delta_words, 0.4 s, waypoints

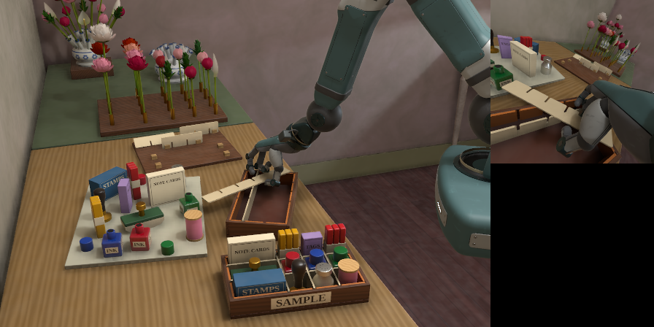R 19 599 1133, -32 93 -19, -57 -3 82, 30, tips 16 16 107, 16 79 107, 6 43 72. Base. Camera 637, -1 44 90, 100 2 0

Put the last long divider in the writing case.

R up 30 near 1 tipaway 0 close 1t500501500i500499499m500500502 B500500500
